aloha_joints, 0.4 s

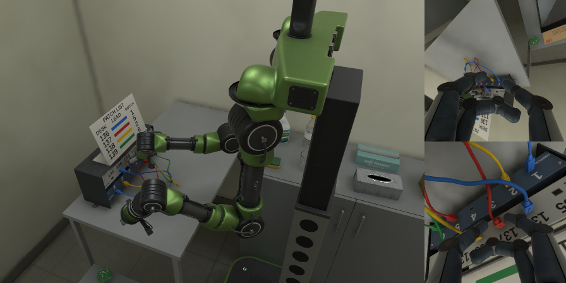R joints -33 29 72 -41 -101 -24, 676 27 1045, 68 1 -73, 33 89 32, 4, tips 0 -21 145, 12 23 147, -12 -22 97. L joints 37 -6 135 17 -92 -140, 432 340 1135, 35 -50 -79, 57 78 -24, 4, tips 0 21 145, 12 -23 147, -12 22 97. Torso joints 775. Base. Camera -89 918 1998, 31 -74 -60, -92 -39 0
[0.650, -0.099, 2.360, 0.299, -1.603, -2.446, 0.03, 0.000, 0.021, 0.145, 0.012, -0.023, 0.147, -0.012, 0.022, 0.097, -0.583, 0.501, 1.254, -0.708, -1.761, -0.413, 0.03, 0.000, -0.021, 0.145, 0.012, 0.023, 0.147, -0.012, -0.022, 0.097, 0.775, 0.000, 0.000, 0.000]

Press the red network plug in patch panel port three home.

[0.650, -0.100, 2.362, 0.298, -1.603, -2.445, 0.03, 0.000, 0.021, 0.145, 0.012, -0.023, 0.147, -0.012, 0.021, 0.097, -0.583, 0.335, 1.660, -0.752, -1.905, -0.657, 0.03, 0.000, -0.021, 0.145, 0.012, 0.023, 0.147, -0.012, -0.021, 0.097, 0.775, 0.000, 0.000, 0.000]
